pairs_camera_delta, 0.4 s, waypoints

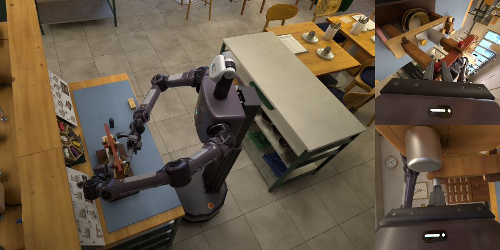R -292 178 1308, -9 79 -61, -13 60 79, 0. L -369 202 1271, 9 -29 95, -15 -95 -28, 17. Base. Camera 1490, 13 -60 -79

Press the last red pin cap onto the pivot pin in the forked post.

R: position x=-4 y=-2 z=-1 rotation rx=-0.2 ry=+0.5 rz=+0.9 | L: position x=+0 y=+0 z=+2 rotation rx=+0.1 ry=+1.2 rz=+0.2 grip=-17 | base forward=+0 left=+0 turn_left=+0.0
